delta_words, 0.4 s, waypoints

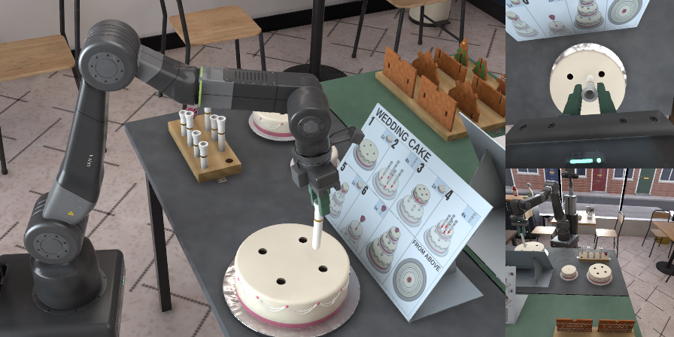R 139 897 1090, 16 98 7, 38 1 -92, 24. Base. Camera 1913, 0 60 80, 100 0 0

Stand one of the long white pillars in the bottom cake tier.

R right 14 down 18 near 30 tipaway 0 close 5
